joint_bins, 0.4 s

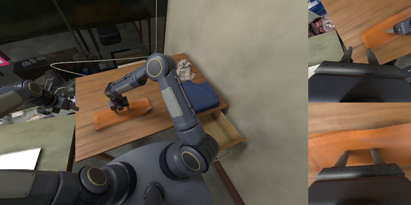R joints -21 66 17 82 -43 53 59, 464 78 808, -1 0 -100, 6 -100 0, 71. L joints 28 13 18 106 -20 47 -28, 453 309 981, 23 -11 -97, -45 -90 0, 45. Torso joints 504. Base. Head -17 57. Camera 40 -19 1504, 51 -16 -84, -30 -96 0

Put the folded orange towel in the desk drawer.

128 132 126 127 127 124 129 157 128 128 128 128 128 128 128 104 128 128 128 128 128 128
